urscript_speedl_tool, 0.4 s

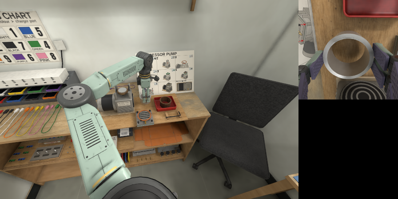R -26 487 569, 0 100 0, 15 0 -99, 75. Base. Head -11 42. Camera 554, 0 67 74, 100 0 0

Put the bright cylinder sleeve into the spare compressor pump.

speedl(in_tool([0.000, 0.000, -0.021, 0.00, 0.00, 0.00]), a=5)
rq_move(116)
set_base([0.000, 0.000, 0.000])
set_head([0.00, 0.00])
